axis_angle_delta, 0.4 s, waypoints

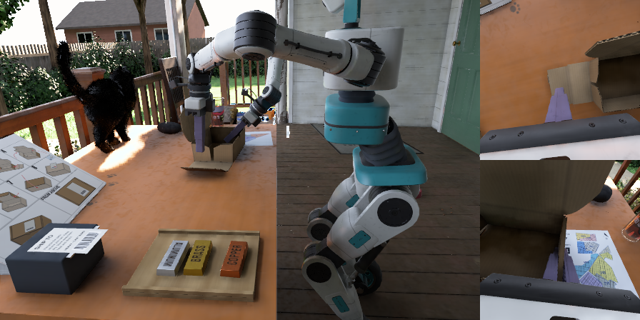R 526 -108 22, 71 4 -70, 5 -100 0, 9. L 515 228 94, 8 0 -100, 4 -100 1, 0. Base. Camera 127 1146 413, 25 -90 -35, -97 -25 -5

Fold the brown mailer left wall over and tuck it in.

right position: -0.1 -0.1 -0.5; rotation: -0.74 0.67 -0.04 0.6; gripper: 0.7
left position: -0.4 5.9 -5.9; rotation: 0.04 1.00 0.08 4.1
base: 0.0 0.0 0.0
